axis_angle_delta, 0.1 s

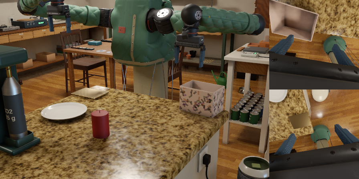R 740 6 334, 0 0 -100, 0 -100 0, 110. L 588 638 204, 1 -3 -100, -7 -100 3, 110. Camera 1833 1196 533, -78 -54 -32, -56 83 -3

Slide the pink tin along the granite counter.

right position: 0.0 0.0 0.0; rotation: 0.77 -0.63 0.06 0.1
left position: 1.1 0.2 -0.4; rotation: 0.50 0.27 -0.82 1.2
